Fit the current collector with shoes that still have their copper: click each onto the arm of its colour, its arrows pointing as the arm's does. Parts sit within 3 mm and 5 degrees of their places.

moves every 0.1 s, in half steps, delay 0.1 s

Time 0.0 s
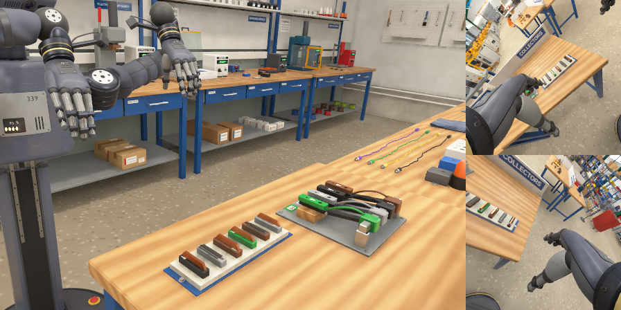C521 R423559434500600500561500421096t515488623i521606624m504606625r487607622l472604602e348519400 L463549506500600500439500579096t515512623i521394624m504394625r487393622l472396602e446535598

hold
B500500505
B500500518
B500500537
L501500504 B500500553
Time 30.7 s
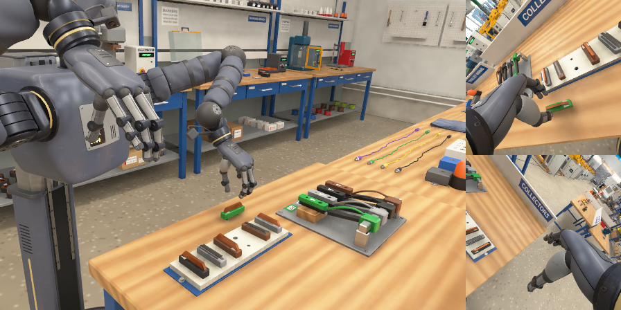C521 R464546375500600500592500462096t515488623i521606624m504606625r487607622l472604602e382540348 L509612478502600502419500559034t515478624i524429625m506428625r490460566l478461560e501535567

L501504502497516502500e493514523
L502502499498508501500
hold
hold
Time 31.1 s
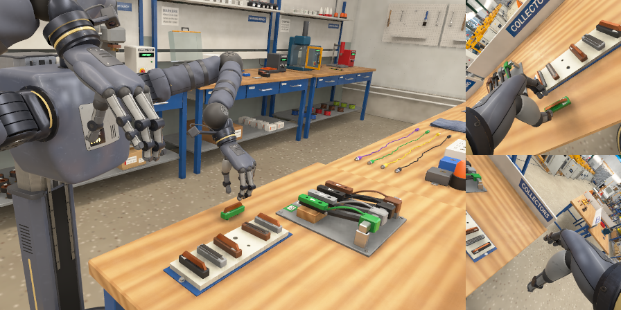C521 R464546375500600500592500462096t515488623i521606624m504606625r487607622l472604602e382540348 L509613477500600500427500569034t515478624i524429625m506428625r490460566l478461560e500537570

hold
L497532500500502500500
L495560496500506500500
L496558498
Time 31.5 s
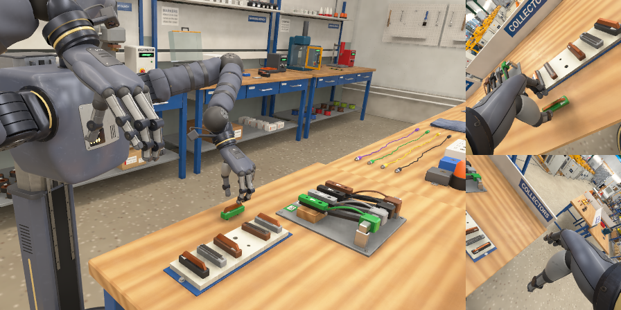C521 R464546375500600500592500462096t515488623i521606624m504606625r487607622l472604602e382540348 L509619477500600500428500570034t515478624i524429625m506428625r490460566l478461560e502541569

L500538500
L500522500
L499514498
hold
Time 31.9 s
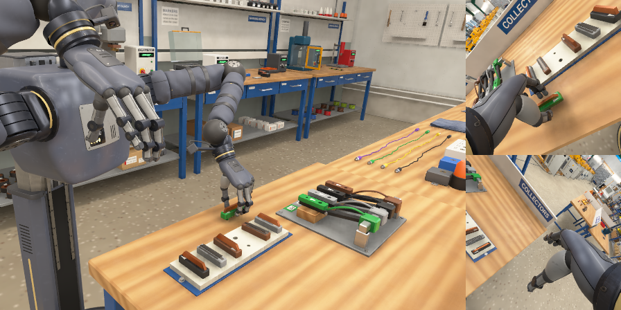C521 R464546375500600500592500462096t515488623i521606624m504606625r487607622l472604602e382540348 L509625477500600500429500570034t515478624i524429625m506428625r490460566l478461560e503545568

L500502500
hold
hold
Lt500497500i500504500m500504500
Lt500496500i500505500m500505500
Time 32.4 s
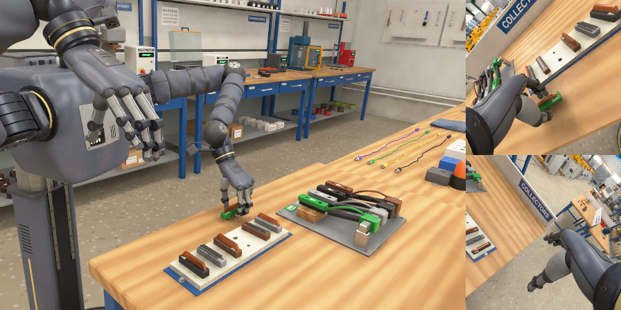C521 R464546375500600500592500462096t515488623i521606624m504606625r487607622l472604602e382540348 L509626477500600500429500570033t515477624i524430625m506429625r490460566l478461560e503545568

Lt500496500i500505500m500505500
Lt500496500i500505500m500505500
Lt500497500i500505500m500505500
Lt500497500i500505500m500505500
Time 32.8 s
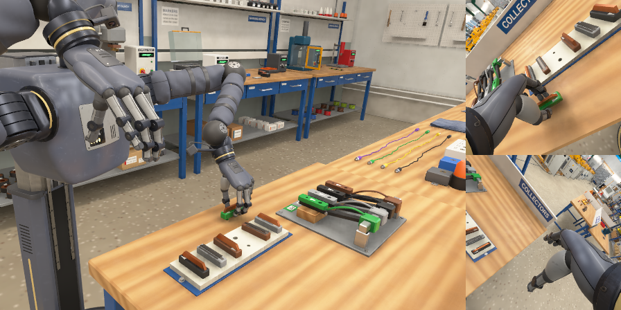C521 R464546375500600500592500462096t515488623i521606624m504606625r487607622l472604602e382540348 L509626477500600500429500570021t515472624i524437625m506436625r490460566l478461560e503545568

Lt500496500i500505500m500505500
Li500501500m500505500
Li500502499m500501499l500500499
Lt501489497i499506498m500504498r500500498l500500498
Lt501481494i498510497m499508496r500500497l501500497
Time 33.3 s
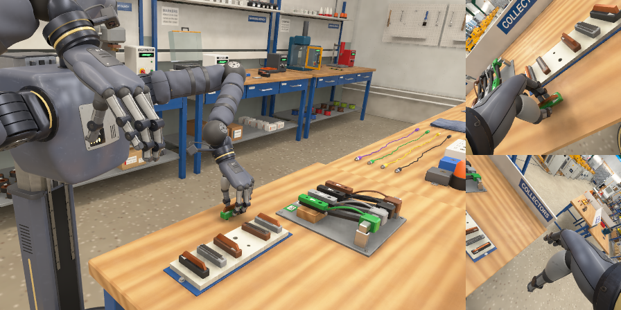C521 R464546375500600500592500462096t515488623i521606624m504606625r487607622l472604602e382540348 L509626477500600500429500570017t515471625i524439625m506439625r490460566l478461560e503545568

Lt502479493i498510497m499509496r500500497
L500496500t502479493i498512496m499511495r500500497l501499497
L500482500r500500497
L500464500r500500497l500500498
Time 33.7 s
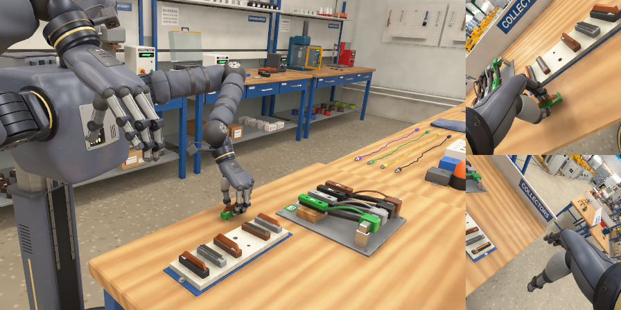C521 R464546375500600500592500462096t515488623i521606624m504606625r487607622l472604602e382540348 L509625477500600500429500570015t515470624i524440625m506440625r490460562l479460556e503544568

L500434500i498511496m500510496r500500497l500500498
L504408502500498500500
L524400502500480500500r500499497l500499498
L550410502498460501500
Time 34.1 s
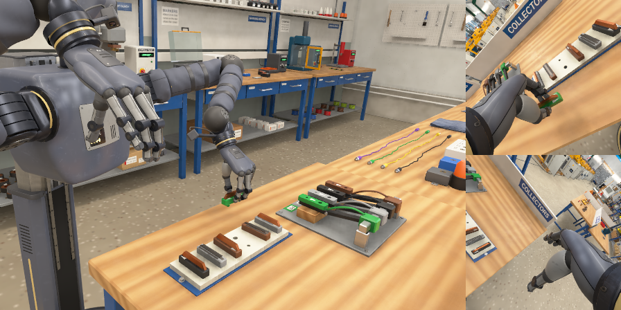C521 R464546375500600500592500462096t515488623i521606624m504606625r487607622l472604602e382540348 L510610477500600500427500569015t515470624i524440625m506440625r490460559l479460554e499535571

L572442503498440501500e502464473
L588474503500428500500r500499498l500499498e514470449
L596494504502422499500
L596500504500422497500
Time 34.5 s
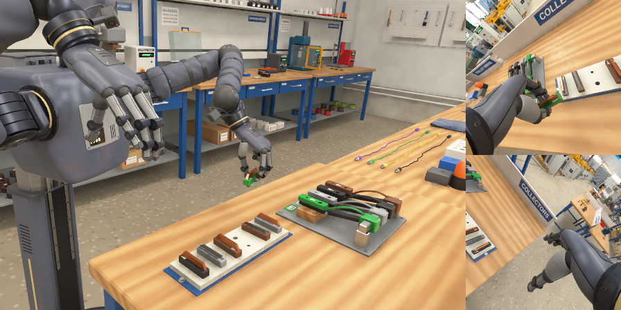C521 R464546375500600500592500462096t515488623i521606624m504606625r487607622l472604602e382540348 L526599478500600499404500529015t515470624i524440625m506440625r490459557l478459552e501530563

L595502506500422497500r499498499
L595502506500422500500e522498423
L596500504500422500500e520500417
L594502504500424497500e517508414
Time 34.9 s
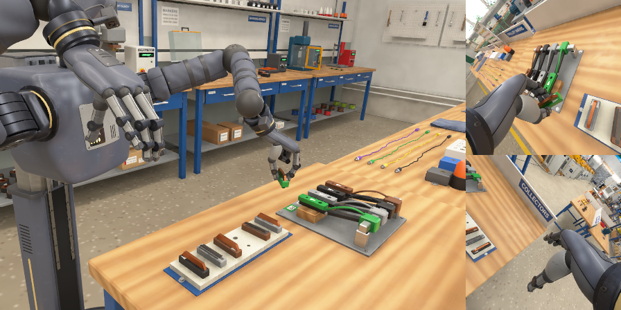C521 R464546375500600500592500462096t515488623i521606624m504606625r487607622l472604602e382540348 L546599479500600499404500472015t515470624i524440625m506440625r490457556l478458551e506529547

L586516504500428497500
L576528505502436499500
L550536502502460499500
L521536501500484497500
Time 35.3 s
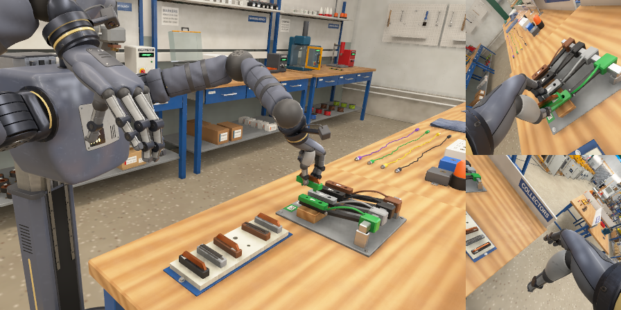C521 R464546375500600500592500461096t515488623i521606624m504606625r487607622l472604602e382540348 L564603480501600500430501429015t515470624i524440625m506440625r490457556l478458551e510536531

L504522502
L500506503
L498500501
hold
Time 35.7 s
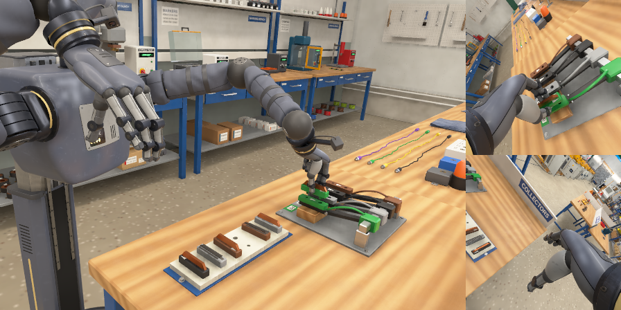C521 R464546375500600500592500462096t515488623i521606624m504606625r487607622l472604602e382540348 L565607481502600500432502427015t515470624i524440625m506440625r490457556l478458551e510538531

hold
hold
L501506502501498502500
L504514502501496504500
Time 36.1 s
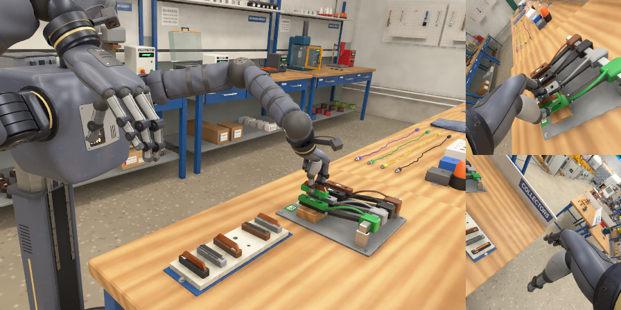C521 R464546375500600500592500462096t515488623i521606624m504606625r487607622l472604602e382540348 L565607481502600500432502427015t515470624i524440625m506440625r490457556l478458551e510538530

L503516500
L502512499501500502500
L500512500
L500510500
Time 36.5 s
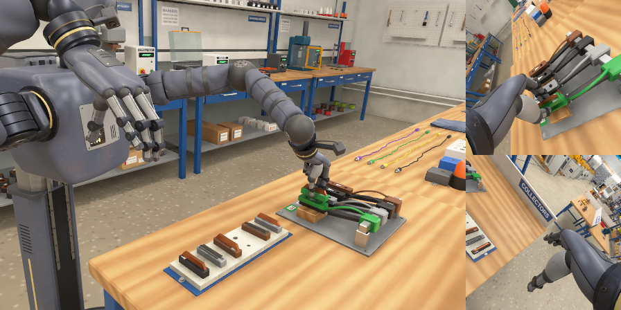C521 R464546375500600500592500462096t515488623i521606624m504606625r487607622l472604602e382540348 L566611481500600501433501426015t515470624i524440625m506440625r490457556l478458551e511540529

L500508500
hold
hold
Lt504479493
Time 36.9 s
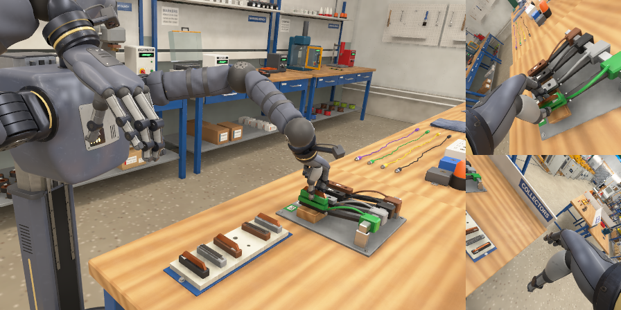C521 R464546375500600500592500462096t515488623i521606624m504606625r487607622l472604602e382540348 L565612481500600501433501426015t515470624i524440625m506440625r490457556l478458551e511541529

L500500500t504475491i498512496m499512495
L501510502t505467486i497516494m499516492
L501520502t505466485i497517493
L500528500t505465485i497518493m499517492e501506492
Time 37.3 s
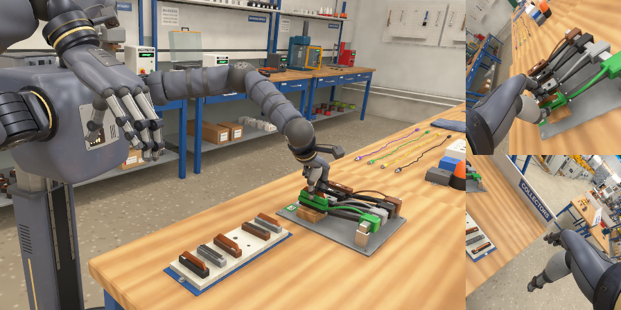C521 R463546375500600500592500462096t515488623i521606624m504606625r487607622l472604602e382540348 L565612481500600501433501426014t515469624i523441625m507440625r490457556l478458551e511541529

L500536500e501510492
L503536500t504466485
L503534500
L503522500
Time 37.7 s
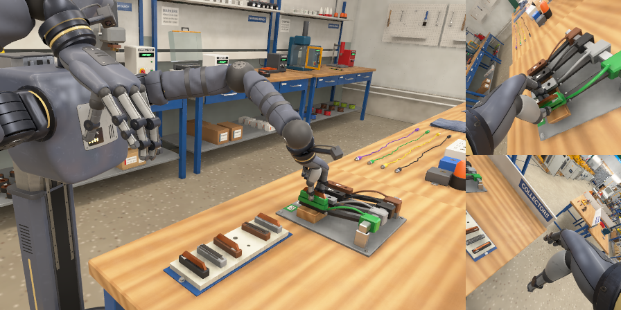C521 R462546375500600500592500462096t515488623i521606624m504606625r487607622l472604602e382540348 L565613481501600501433501426013t515469624i524441625m508440625r490457556l478458551e511541528

L503508500
L503500500
L502494499
L502492499
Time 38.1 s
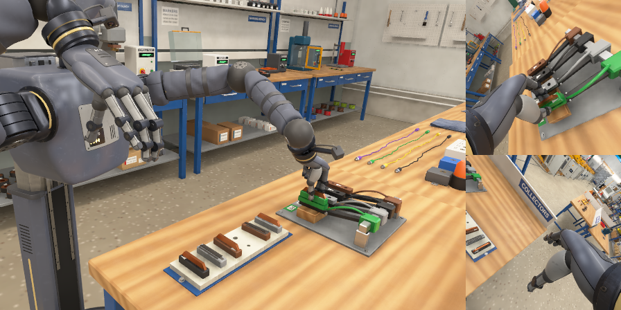C521 R464546375500600500592500462096t515488623i521606624m504606625r487607622l472604602e382540348 L565613481500600501433501426014t515470624i524441625m508441625r490457556l478458551e511541529

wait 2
L502494499t502481494i498509497m498509496
Lt500501500i500501500m500501500
Lt500501500i500499500m500499500
Lt500502500i500497500m501497500
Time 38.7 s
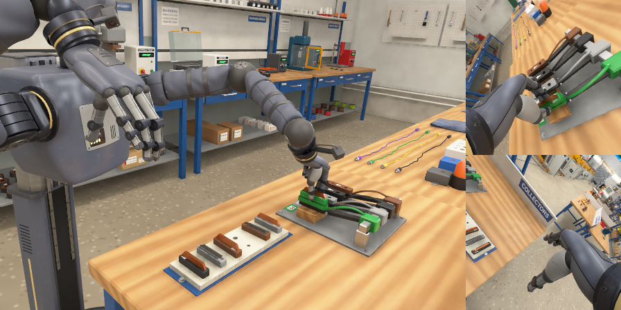C521 R464546375500600500592500462096t515488623i521606624m504606625r487607622l472604602e382540348 L566612481500600501433501426017t515472625i524440626m508440626r490457556l478458551e511540529

Lt500502499i500496499m500496499
Lt501504499i500493499m500493499r500501502l500501501
Lt500503500i500495500m499495500r501504503l501503503
Lt500500501m499497500r500501505l500501504
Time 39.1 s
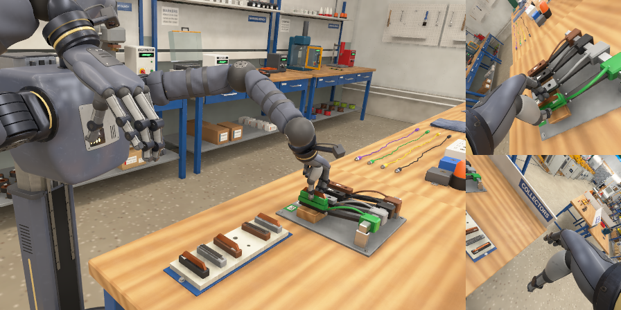C521 R464546375500600500592500462096t515488623i521606624m504606625r487607622l472604602e382540348 L566612481500600501433501426026t515475624i524434625m508434625r490458557l478459551e510540529

L498490501r500501504l500501503
L498472501t500498500m499500500r500500506l500499504
L483456491l501501504
L457450473r500500504l501501504
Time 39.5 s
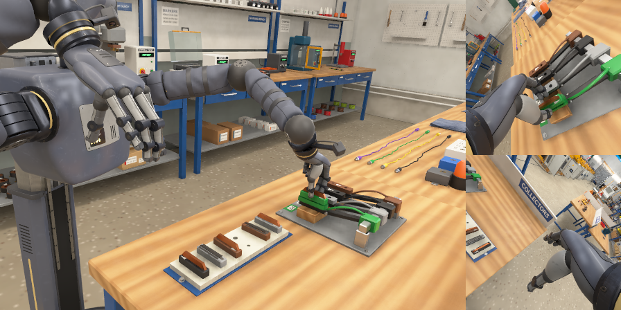C521 R464546375500600500592500462096t515488623i521606624m504606625r487607622l472604602e382540348 L565608481500600501433501426026t515474625i524433626m507432625r490460563l478460556e510538529

L429458456e489464486
L412478447500502500500e491472474
L405498442e493486468
L404512440498500501500e494496459
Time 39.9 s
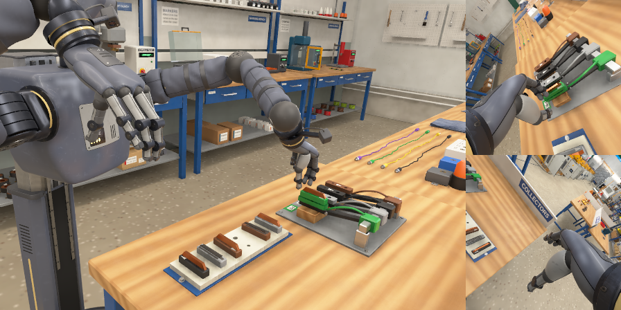C521 R464546375500600500592500462096t515488623i521606624m504606625r487607622l472604602e382540348 L549601471500600501432501426026t515474624i524433626m506432625r490460566l479461559e508532525

L414530447498500501500
L431552459
L458560474
L482552489498502501500
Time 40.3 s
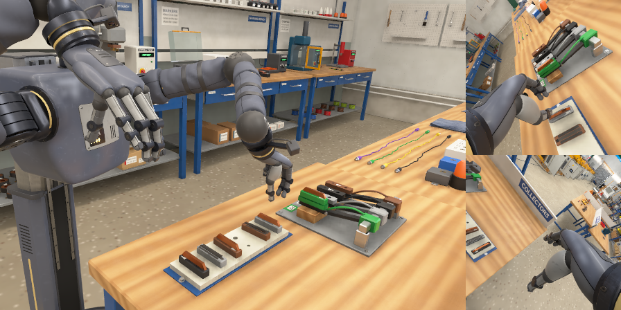C521 R464546375500600500592500462096t515488623i521606624m504606625r487607622l472604602e382540348 L532610460500600500432501426026t515474624i524433626m506432625r490460566l479461559e508536516

L496534498
hold
L501502502
hold
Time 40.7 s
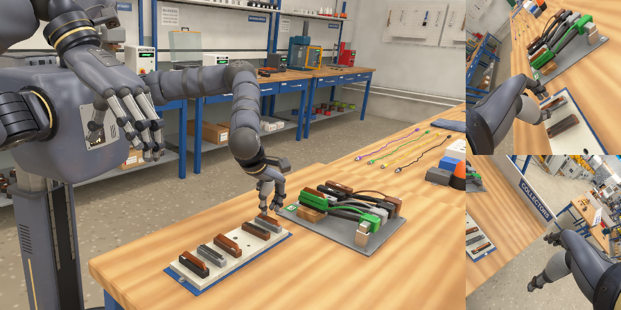C521 R464546375500600500592500462096t515488623i521606624m504606625r487607622l472604602e382540348 L532615460500600500432500427026t515474624i524433626m506432625r490460566l479461559e509539516

hold
hold
L500518500
L500536500
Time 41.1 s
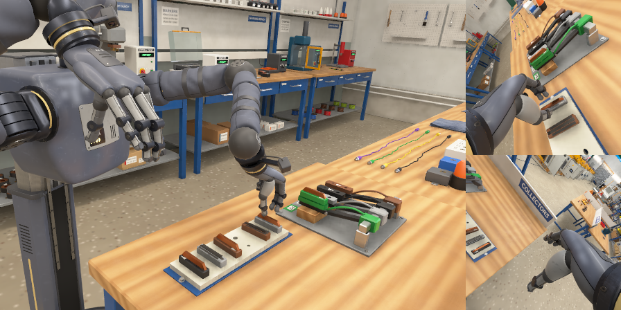C521 R464546375500600500592500462096t515488623i521606624m504606625r487607622l472604602e382540348 L532616459500600500432500427026t515474624i524433626m506432625r490460566l479461559e509540516

L500540500e502518489
L501532502
L498522501
L498512501
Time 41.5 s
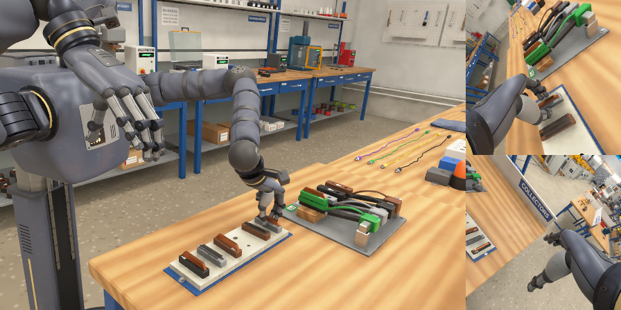C521 R464546375500600500592500462096t515488623i521606624m504606625r487607622l472604602e382540348 L532623460500600500432500427026t515474624i524433626m506432625r490460566l479461559e509543514

L500506500
hold
hold
hold
Lt500495500i500506500m500505500
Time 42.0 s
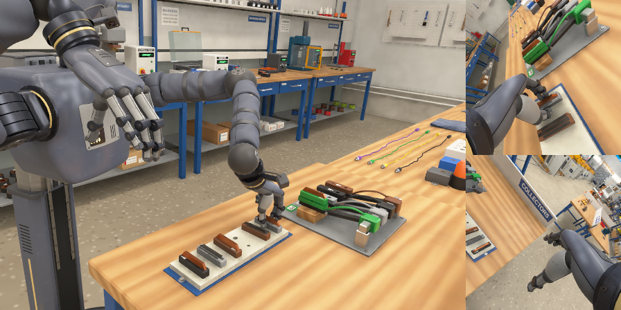C521 R464546375500600500592500462096t515488623i521606624m504606625r487607622l472604602e382540348 L532624460500600500432500427026t515474624i524433626m506432625r490460566l479461559e509544514

hold
Lt500495500i500506500m500505500
Lt500498500i500502500m500505500
Lt500499500m500501500
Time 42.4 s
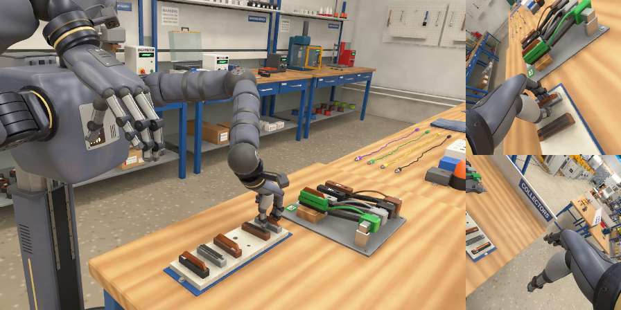C521 R464546375500600500592500462096t515488623i521606624m504606625r487607622l472604602e382540348 L532624460500600500432500427018t515470625i524438626m506438626r490460566l479461559e509544514

Lt501491497i499505498m500503498r500500499l500500499
Lt502482494i499509497m500506496r500500497l501500498
Lt502478492i498511496m499510495l501500497
L500490500r500500497
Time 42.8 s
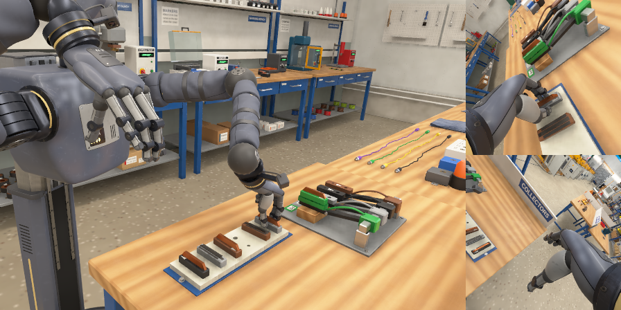C521 R464546375500600500592500462096t515488623i521606624m504606625r487607622l472604602e382540348 L532624460500600500432500427015t515468624i524439625m506438625r490460564l479461557e509544514

L500472500i498511496r500500497l501500497
L501444502r500500497
L502412503502500499500r500500497l500500498e491448514
L522404519r500500497l500500498e491444527
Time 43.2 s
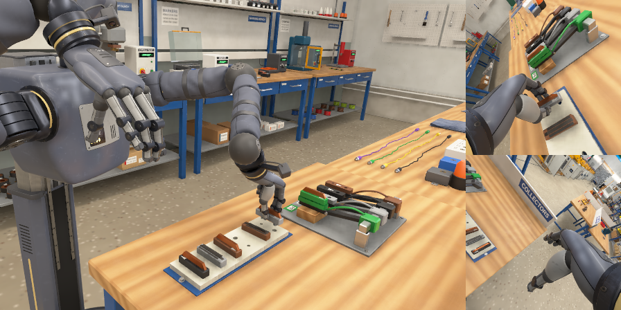C521 R464546375500600500592500462096t515488623i521606624m504606625r487607622l472604602e382540348 L532613460500600500432500427015t515468624i524439625m506438625r490460560l479461554e508537516

L555414539
L582440558
L598470569499500498500r500499498l500499499
L603492575e506504554
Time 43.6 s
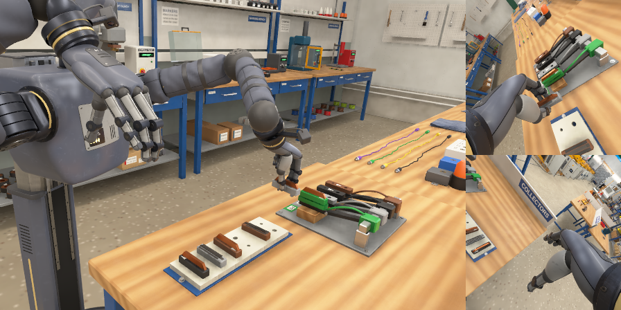C521 R464546375500600500592500462096t515488623i521606624m504606625r487607622l472604602e382540348 L548599471501600500432500427015t515468624i524439625m506438625r490460558l479461553e508532527

L604500574e504508542
L599506570r499499499l500499499e506514531
L591518566500500497500
L569532551
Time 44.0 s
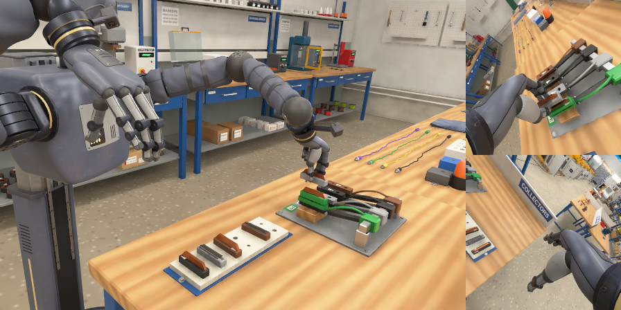C521 R464546375500600500592500462096t515488623i521606624m504606625r487607622l472604602e382540348 L571602488501600500432501427015t515468624i524439625m506438625r490458556l478459551e509535535

L538540526r500498499l500499499
L513534507
hold
hold
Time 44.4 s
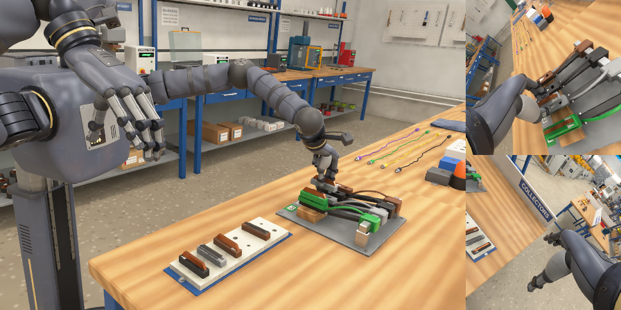C521 R464546375500600500592500462096t515488623i521606624m504606625r487607622l472604602e382540348 L574607490501600500432501427015t515468624i524439625m506438625r490457556l478458550e510539536

hold
hold
hold
hold
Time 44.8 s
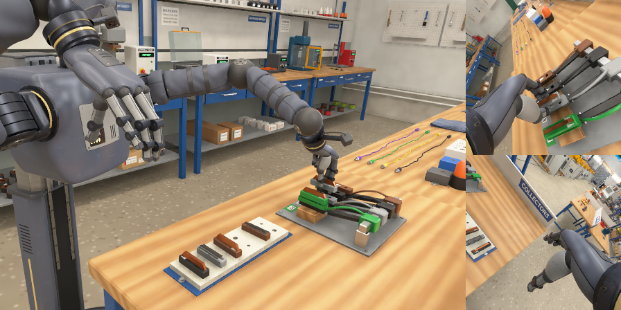C521 R464546375500600500592500462096t515488623i521606624m504606625r487607622l472604602e382540348 L574607490502600500432501427015t515468624i524439625m506438625r490457556l478458550e510539536

L502508499503498500500
L503514498503496500500
L502516499501498502500
L500514500
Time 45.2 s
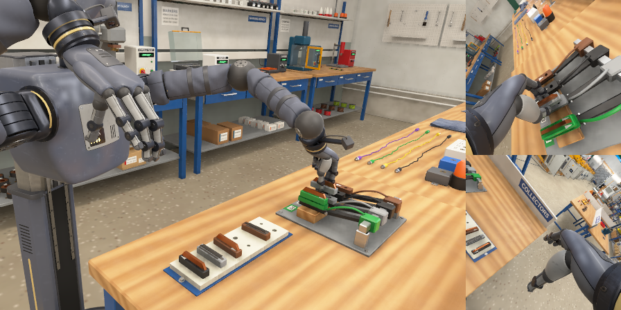C521 R464546375500600500592500462096t515488623i521606624m504606625r487607622l472604602e382540348 L574610490501600501433502426015t515468624i524439625m506438625r490457556l478458550e511541534

L500512500
L500510500
L500506500
hold
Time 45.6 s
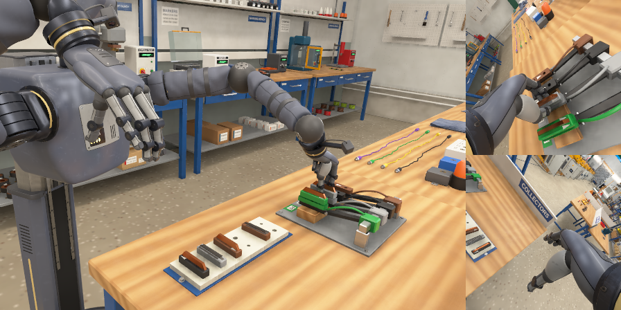C521 R464546375500600500592500462096t515488623i521606624m504606625r487607622l472604602e382540348 L574612490501600501433502426014t515468624i524439625m506438625r490457556l478458550e511542534

hold
L500510500t503476491i498514495m500511495
L500520500t504469486i497517493m500515493
L500526500t504468485i497518493e501506494
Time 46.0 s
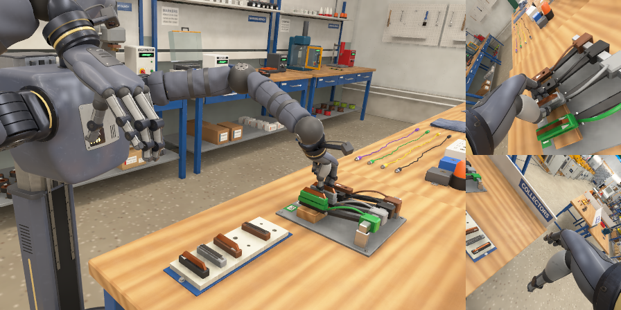C521 R463546375500600500592500462096t515488623i521606624m504606625r487607622l472604602e382540348 L574613490502600501433502426014t514468624i524439625m506439624r490457556l478458550e511543534

L500534500
L500534500
L503530500t505468486m499515493
L503520500
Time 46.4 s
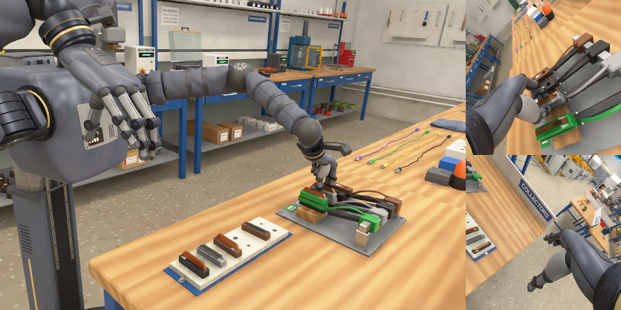C521 R463546375500600500592500462096t515488623i521606624m504606625r487607622l472604602e382540348 L574613490502600501433502426013t514468623i524439625m507439624r490457556l478458550e511542533

L503508500
L502498499
L502492499
L502492499
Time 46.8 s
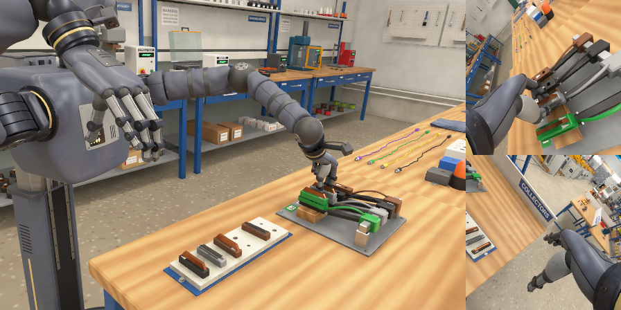C521 R464547375500600500592500462096t515488623i521606624m504606625r487607622l472604602e382540348 L574613490501600501433501426014t515468624i524439625m507439624r490457556l478458550e511542533

L500492500
hold
L502492499
Lt503475490i498513495m498512495
Lt501491498i499504499m499504499
Lt500501500i500499500m500499500
Lt500502500i500498500m501498500
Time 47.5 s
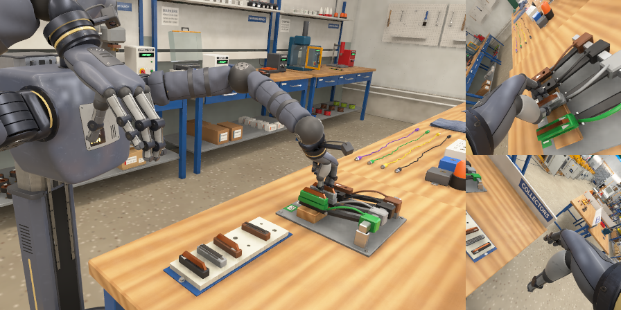C521 R464546375500600500592500462096t515488623i521606624m504606625r487607622l472604602e382540348 L574612490501600501433501426017t514470624i524438626m506438625r490457556l478458550e511542534

Lt501502500i500497500m501497500
Lt501503500i500496500m501496500
hold
Lt500502500i500497500m500498500r500502504l501502502
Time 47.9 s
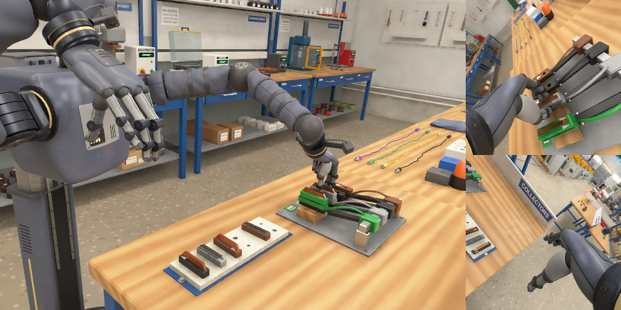C521 R464546375500600500592500462096t515488623i521606624m504606625r487607622l472604602e382540348 L574611490501600501433502426024t515473624i524434626m508434625r490457556l478458550e511541533

L498498501m499499500l501502505
L498478501r500502507l500501504
L495456496500504500500r500500504l500501506
L472448476500528500500r500500504
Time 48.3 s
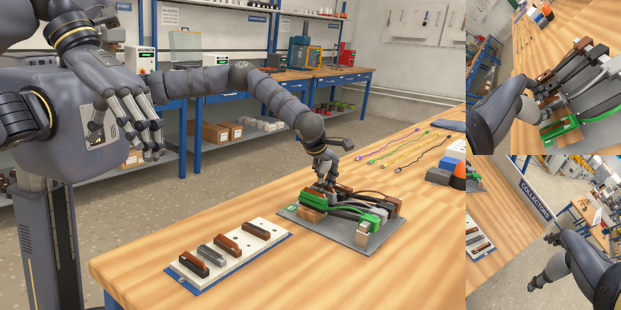C521 R464546375500600500592500462096t515488623i521606624m504606625r487607622l472604602e382540348 L574607490501600501432502427026t515474624i524433626m507433625r490459562l478461556e510539534

L446454453500554500500r500500502l501500504e487456535
L431472439500570500500r500500502e486462538
L423490435498578501500e489478538
L422500434498580501500r500501501e492490536
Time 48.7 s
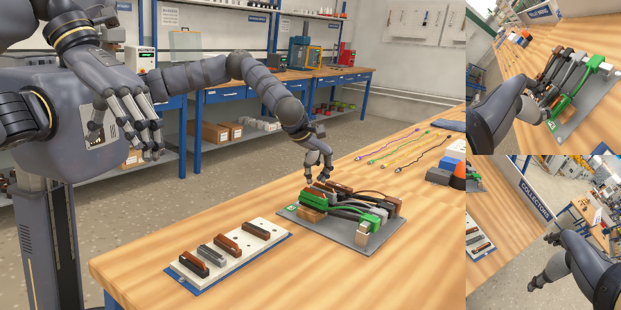C521 R463546375500600500592500462096t515488623i521606624m504606625r487607622l472604602e382540348 L560601478501600501406502466026t515474624i524433626m507433625r490459565l479461560e508532542

L423500433501580502500r500501501e495494526
L425500434501580502500e496496521
L423500433498580501500e498502517
L423500433498578501500e500506510
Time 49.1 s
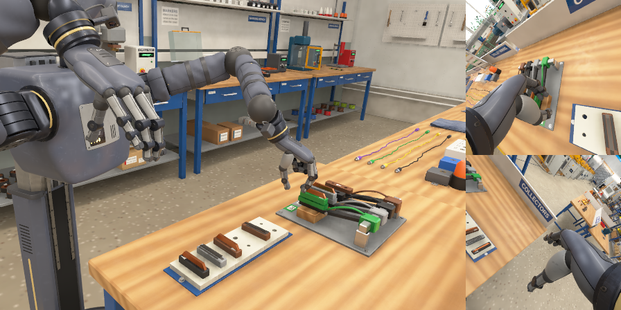C521 R464546375500600500592500462096t515488623i521606624m504606625r487607622l472604602e382540348 L544601463501600500403501526026t515474624i524433626m507433625r490460566l479461560e507531547

L423500433498578501500e501506502
L423502433498580501500e504508495
L423500433498580501500e505508484
L423500433500580503500e508512474
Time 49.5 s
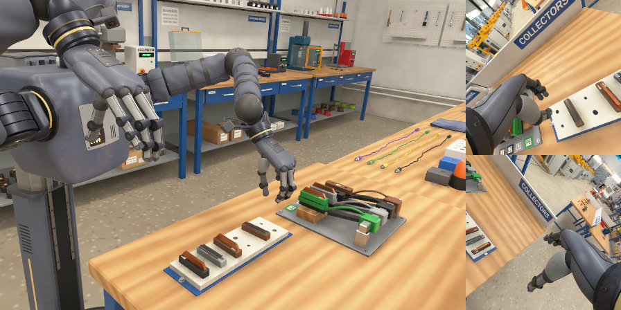C521 R464546375500600500592500462096t515488623i521606624m504606625r487607622l472604602e382540348 L528601448501600500434501575026t515474624i524433626m507433625r490460566l479461560e507532545

L425500431500580503500e509516466
L425502431500580500500e510520454
L425500431500578500500
L425500431500578503500
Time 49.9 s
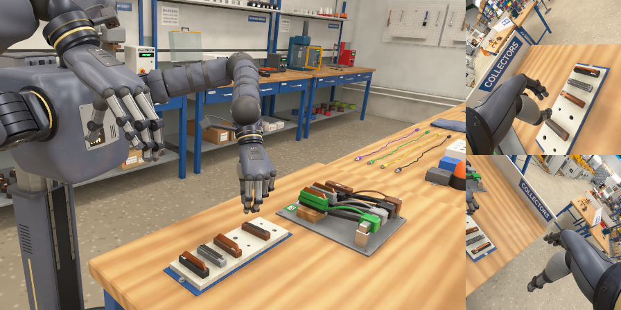C521 R464546375500600500592500462096t515488623i521606624m504606625r487607622l472604602e382540348 L511600433501600500488500599026t515474624i524433626m507433625r490460566l479461560e510536536

L423502433500580503500
L425506434500582500500
L425514434499580498500
L432538441497570500500e488556408
